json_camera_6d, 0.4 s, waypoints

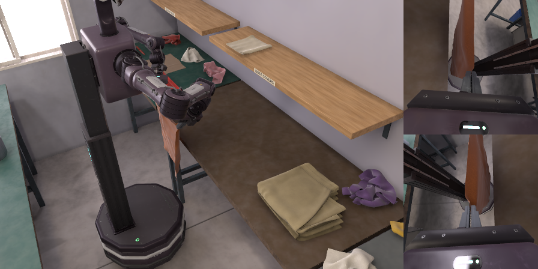R -103 -39 1794, -49 49 72, 81 -6 59, 2. L -241 -195 2020, -4 100 -2, -90 -4 -44, 1. Base. Camera 1176, -7 -80 -59
{"right": {"position": [-0.103, -0.039, 1.794], "rotation": [-0.332, -0.870, 0.364, 0.805, -0.061, 0.590], "gripper": 0.002}, "left": {"position": [-0.241, -0.195, 2.020], "rotation": [0.443, 0.002, -0.896, -0.896, -0.039, -0.443], "gripper": 0.001}, "base": [0.000, 0.000, 0.000]}

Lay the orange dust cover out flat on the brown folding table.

{"right": {"position": [-0.103, -0.039, 1.794], "rotation": [-0.334, -0.869, 0.365, 0.805, -0.062, 0.590], "gripper": 0.006}, "left": {"position": [-0.242, -0.196, 2.021], "rotation": [0.445, 0.002, -0.896, -0.895, -0.040, -0.444], "gripper": 0.000}, "base": [0.001, -0.063, 0.003]}
